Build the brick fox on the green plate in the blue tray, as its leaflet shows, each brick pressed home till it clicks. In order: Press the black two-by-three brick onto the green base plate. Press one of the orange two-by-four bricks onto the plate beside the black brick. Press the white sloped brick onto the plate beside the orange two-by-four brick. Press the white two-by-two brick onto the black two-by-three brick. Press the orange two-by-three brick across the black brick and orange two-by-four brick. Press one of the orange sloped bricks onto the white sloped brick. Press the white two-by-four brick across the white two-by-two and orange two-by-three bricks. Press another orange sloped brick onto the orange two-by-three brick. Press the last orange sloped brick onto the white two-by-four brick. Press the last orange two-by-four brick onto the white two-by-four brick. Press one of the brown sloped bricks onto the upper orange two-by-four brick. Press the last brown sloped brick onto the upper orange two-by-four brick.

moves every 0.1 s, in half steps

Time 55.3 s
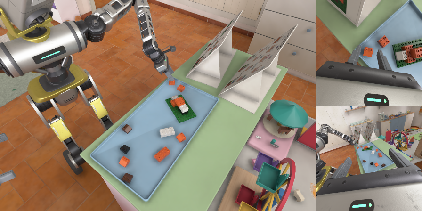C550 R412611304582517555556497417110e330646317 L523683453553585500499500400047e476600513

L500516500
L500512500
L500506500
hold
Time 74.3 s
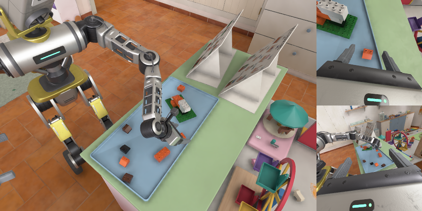C550 R412611304582517555556497417110e330646317 L529686363560572535550500413080e493629414

hold
hold
L500500500500500500465
hold
hold
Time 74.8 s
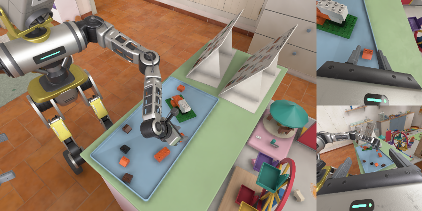C550 R412611304582517555556497417110e330646317 L529686363560572535550500413045e493629414

hold
hold
L502514502
L502530502500502500500
L500532502
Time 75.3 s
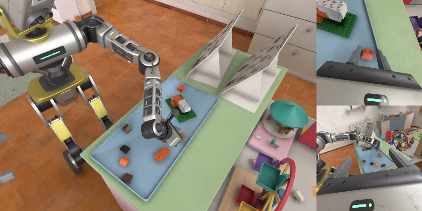C550 R412611304582517555556497417110e330646317 L529689363560572535550500413045e493631414

L500524500
L500512500
L500504500
hold
hold
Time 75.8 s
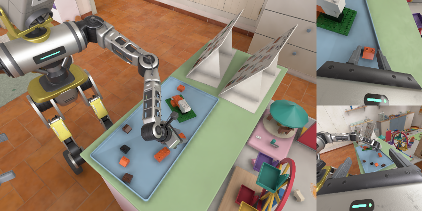C550 R412611304582517555556497417110e330646317 L529692363561572534549500413045e492632413

L500500500500500500460
L500500500500500500460
L500500500500500500490
L500500500500500500490
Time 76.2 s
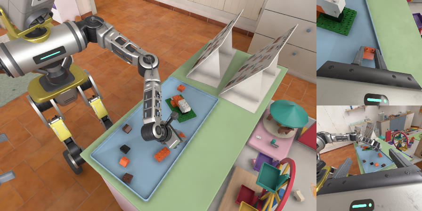C550 R412611304582517555556497417110e330646317 L529692363561572534549500413030e492632413

L500490502500502500490
L500462504500504500500
L502444510500510500500
L504448522500524500500
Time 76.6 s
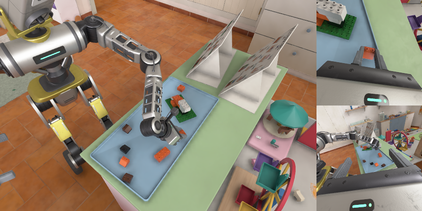C550 R412611304582517555556497417110e330646317 L529685364562572532546500411030e495629417

L504462534500534500500
L504474538500536502500
L504478536500536500500
L502480534500538500500
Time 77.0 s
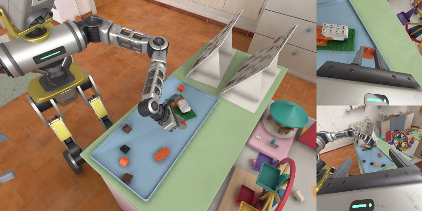C550 R412611304582517555556497417110e330646317 L530678372568572514521500402030e503624434

L502482534500538500500
L502482534500538500500
L502484536502536500500
L502484536502536500500
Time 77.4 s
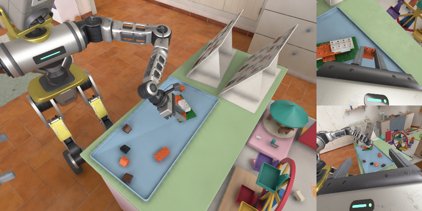C550 R412611304582517555556497417110e330646317 L530674379569572495492500400030e506620451

L500486534500538500500
L500488534500538500500
L500488536500536500500
L500488536500536502500
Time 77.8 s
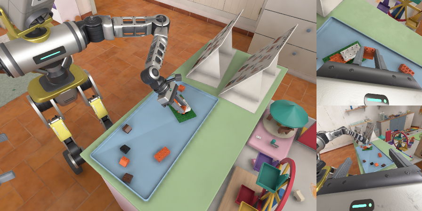C550 R412611304582517555556497417110e330646317 L530672387565572476465500406030e505618470

L498488536500538500500
L498488536500538500500
L498490536500538500500
L500490536500538500500
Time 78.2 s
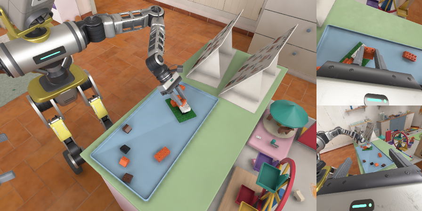C550 R412611304582517555556497417110e330646317 L530669395556572458440500420030e498615489

L498494536500538500500
L496496538500538502500
L496498538500538502500
L496500538500538500500
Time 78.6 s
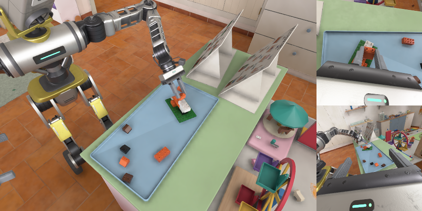C550 R412611304582517555556497417110e330646317 L530668403541572444420499440030e489614502

L496504534500534498500
L498510528500528498500
L498518518500520500500
L498520510
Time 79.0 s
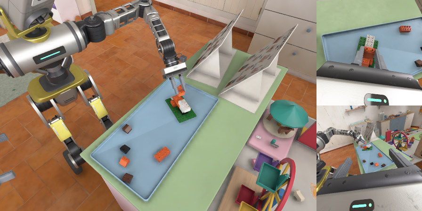C550 R412611304582517555556497417110e330646317 L529670409529572437409500458030e484613507

L498518504
L500514500
L500512498
L500508500
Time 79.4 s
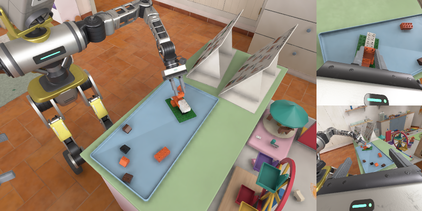C550 R412611304582517555556497417110e330646317 L529673409529572437409500459030e484613507

L500504500
L500504500
hold
hold
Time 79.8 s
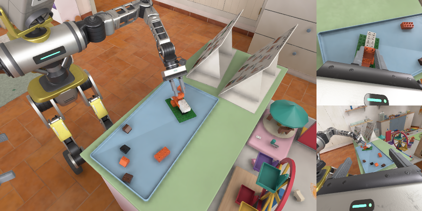C550 R412611304582517555556497417110e330646317 L529674409529572437409500459030e484613507

hold
hold
L500514498500502500500
L500526496
L502524496
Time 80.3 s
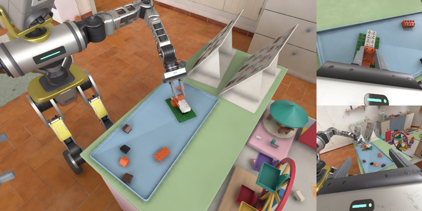C550 R412612304582517555556497417110e330646317 L529678409528572436409500460030e485613506

L502516496
L502510496
L500508498
L500508502
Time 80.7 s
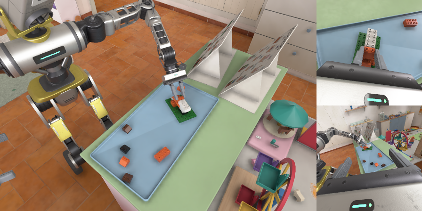C550 R412611304582517555556497417110e330646317 L529680408528572436409500460030e487613505

L500508502502500500500
L498514504504500502500
L498524506506500504500
L496536508506500506500
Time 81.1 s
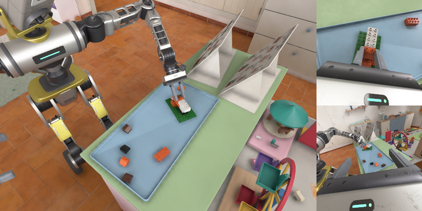C550 R412611304582516555556497417110e330646317 L529681408528572437409500460030e487613504

L496540510508500506500
L494542512
L496540510
L496526506506500504500
L498510502502500502500
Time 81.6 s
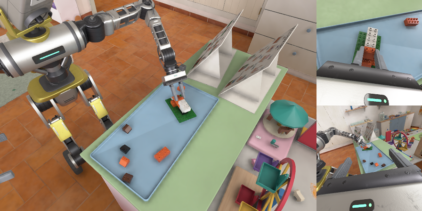C550 R411612304582516555556497417110e330646317 L529681408528572436408500460030e487613504

L498506502
hold
L500506502502500500500
hold
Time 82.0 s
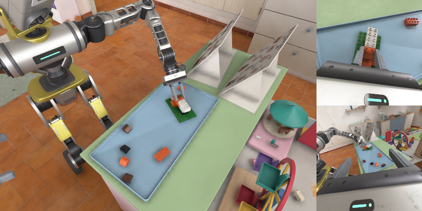C550 R412611304582517555556497417110e330646317 L529681408528572436408500460030e487613504

hold
L500500500500500500500
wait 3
L500500500500500500522
hold
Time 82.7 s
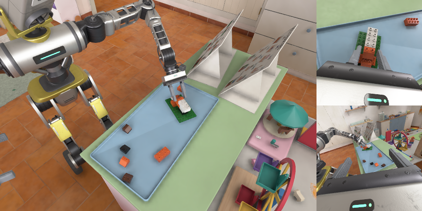C550 R412611304582517555556497417110e330646317 L529681408528572436408500460052e487613504

hold
hold
hold
L498478496500502500500
L492452488500504500500
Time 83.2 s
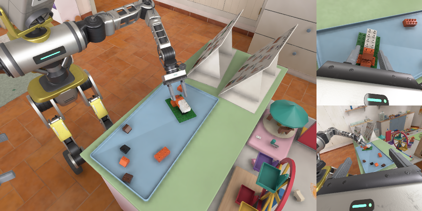C550 R412611304582517555556497417110e330646317 L529678408528572436408500460052e487613505

L470452462500514500500
L447470434500524500500
L435484419500530500500
L431492417500530500500
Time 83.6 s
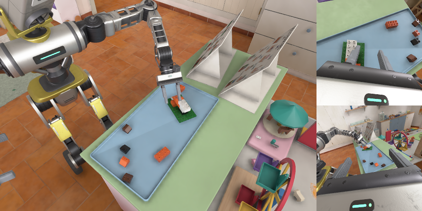C550 R412611304582517555556497417110e330646317 L518671394516572432403500478052e490614500

L429498417500530500500
L431502417500530500500
L431504417500532500500
L431508419500532500500e537508424
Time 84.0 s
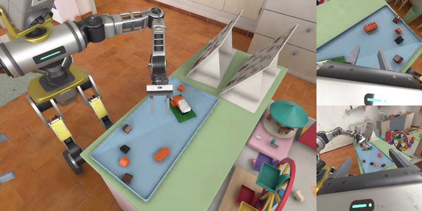C550 R412611304582517555556497417110e330646317 L502672376500572431400500501052e499617487

L431508419500530500500e533506420
L433508419500530500500
L431512421500530502500
L433512421500530500500
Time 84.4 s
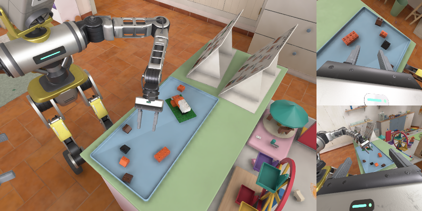C550 R412611304582517555556497417110e330646317 L487674358484572433403500523052e505620468

L433514421500530500500
L433518423500530500500
L433522425500530500500
L435526425498528500500e487522404
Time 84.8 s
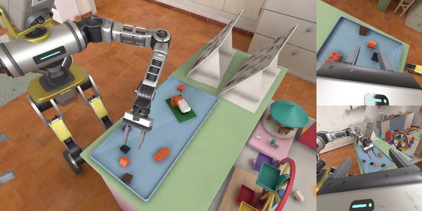C550 R412611304582517555556497417110e330646317 L473678341469572438411500545052e506625447

L447530438498522500500e485518424
L464534458500516500500e486520448
L482528480500508500500
L496518492
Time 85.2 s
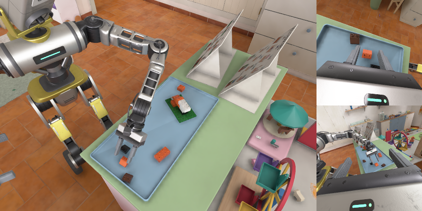C550 R412612304582517555556497417110e330646317 L466685333463572442416500554052e502629434

L502510500500500500500
hold
hold
L502520500
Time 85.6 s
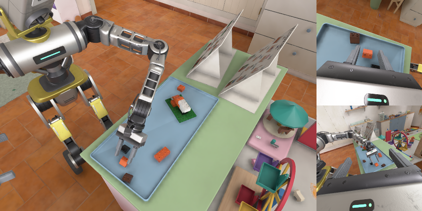C550 R412611304582517555556497417110e330646317 L466686334463572442416500554052e502630434

L504538500
L502536500
L500522500
L500512500
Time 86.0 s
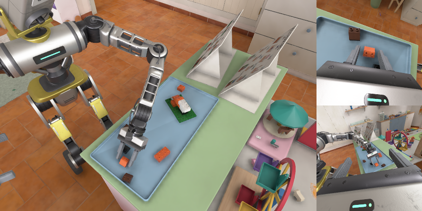C550 R412611304582517555556497417110e330646317 L466693334463572442416500554052e501633434

hold
hold
hold
L500498500500500500460
L500500500500500500460
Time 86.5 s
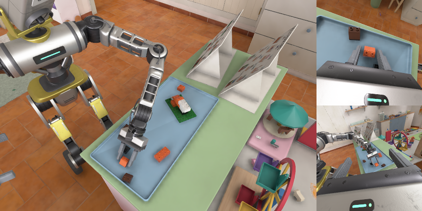C550 R412611304582517555556497417110e330646317 L466693334463572442416500554032e501633434

L500500500500500500460
L500500500500500500490
L502484502500500500490
L506454506500498500490
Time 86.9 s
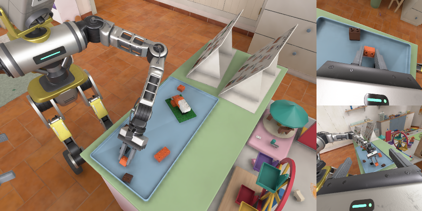C550 R412612304582517555556497417110e330646317 L467690334463572442416500554030e501633434

L526436522498490500500
L552442546500478500500
L573454563500470500500
L579462569500468500500
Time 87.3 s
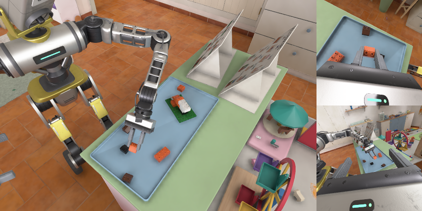C550 R412611304582517555556497417110e330646317 L479678344474572436408500538030e505625447

L581468571500466500500
L583470573500466500500
L585474573500466500500e493472586
L583478573500466502500
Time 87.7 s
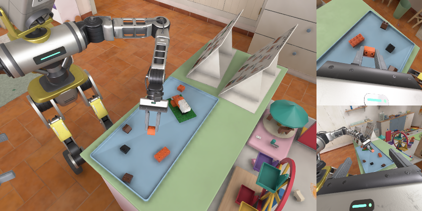C550 R412612304582517555556497417110e330646317 L497672360491572431401500513030e505619467

L583478573500466500500
L585480575502466500500
L585484577502466500500
L587486577500464500500
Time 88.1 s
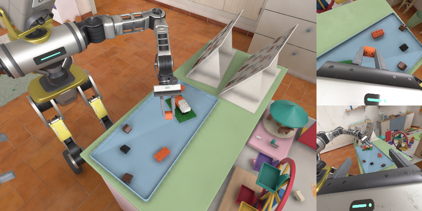C550 R412611304582517555556497417110e330646317 L515668377509572431401500487030e501617483

L587490577500464500500
L587496579500464500500
L575506569500470500500
L556516552500478498500
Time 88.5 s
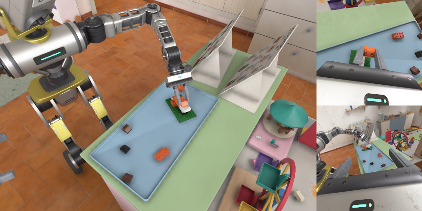C550 R412611304582517555556497417110e330646317 L532668392525572435407500464030e495616494

L534522532500486498500
L514522514502494500500
L504516502
L500514498
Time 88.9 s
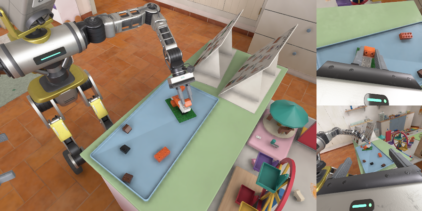C550 R412612304582517555556497417110e330646317 L536672395528572437408500460030e494616495

L498510500
L498508500
hold
L500504500
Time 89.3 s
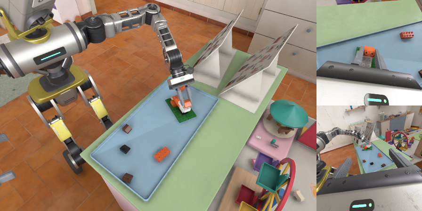C550 R412611304582517555556497417110e330646317 L535674395528572437408500460030e494616495

hold
hold
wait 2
L500504498500498500500
L500508500
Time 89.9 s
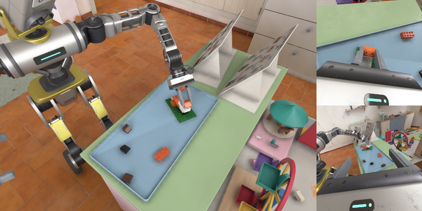C550 R412611304582517555556497417110e330646317 L536674395528572437409500459030e495616495

L498510500
L500508500
L500508500
L500510500
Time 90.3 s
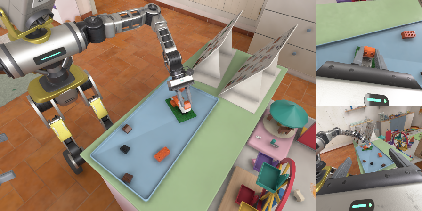C550 R412611304582517555556497417110e330646317 L535676395529572437409500459030e495617494

L498518504502500502500
L498526506506500504500
L496538508508500506500e508498488
L496546510510498508500
